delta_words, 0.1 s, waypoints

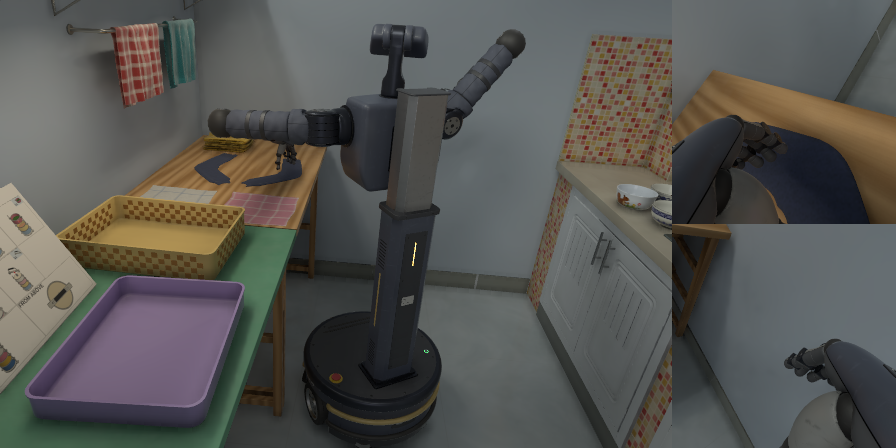R 474 479 2009, 0 100 0, -42 0 91, 96, tips 15 -12 123, 21 106 124, 4 106 125, -13 107 122, -28 104 102. L -174 626 1865, 1 100 1, -57 1 -82, 76, tips 15 -1 124, 21 -93 126, 4 -92 125, -12 -93 121, -28 -95 107. Base. Camera 679, 2 43 90, 100 -5 0

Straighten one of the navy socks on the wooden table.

R right 0t500500500 L down 4 near 1 tipaway 0 close 1t500500500i500500500m500499500r500500500l500500500 B500500500
